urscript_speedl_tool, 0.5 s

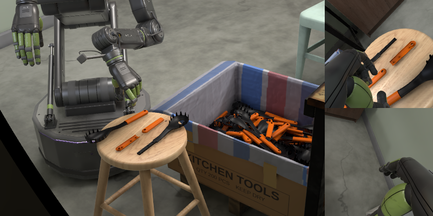R -404 611 1332, -1 100 0, 8 0 -100, 96, tips 15 -12 123, 21 106 124, 4 106 125, -13 107 122, -28 104 102. L -177 847 1397, 0 100 1, -62 0 78, 20, tips 17 -22 106, 17 -72 107, 6 -44 74, -10 -40 66, -21 -39 60. Camera 1379, -4 53 85, 100 7 0

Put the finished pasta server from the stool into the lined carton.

speedl(in_tool([-0.001, 0.000, 0.000, 0.00, 0.00, 0.00]), a=5) # right
rq_move(0) # right
set_thumb([0.000, 0.000, 0.000]) # right
set_index([0.000, 0.000, 0.000]) # right
set_middle([0.000, 0.000, 0.000]) # right
set_ring([0.000, 0.000, 0.000]) # right
set_little([0.000, 0.000, 0.000]) # right
speedl(in_tool([0.085, 0.012, 0.093, 0.01, 0.00, -0.12]), a=5) # left
rq_move(201) # left
set_thumb([0.000, 0.000, 0.000]) # left
set_index([0.000, 0.000, 0.000]) # left
set_middle([0.000, 0.000, 0.000]) # left
set_ring([0.000, 0.000, 0.000]) # left
set_little([0.000, 0.000, 0.000]) # left
